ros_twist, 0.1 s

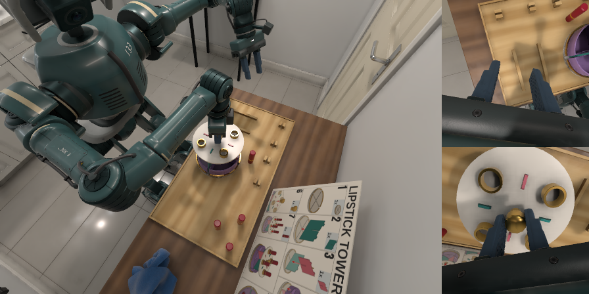R 429 15 163, 0 0 -100, -45 89 0, 26. L 436 281 212, 42 -21 -88, -45 -89 0, 42. Base. Camera 598 -297 701, -23 45 -86, 89 45 0

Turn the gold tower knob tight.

right_twist: {linear: {x: 0.000, y: 0.000, z: 0.000}, angular: {x: 0.01, y: 0.00, z: -2.07}}
right_gripper: {position: 0.000}
left_twist: {linear: {x: 0.000, y: 0.000, z: 0.000}, angular: {x: 0.00, y: 0.00, z: 0.00}}
left_gripper: {position: 0.042}
cmd_vel: {linear: {x: 0.000, y: 0.000}, angular: {z: 0.00}}
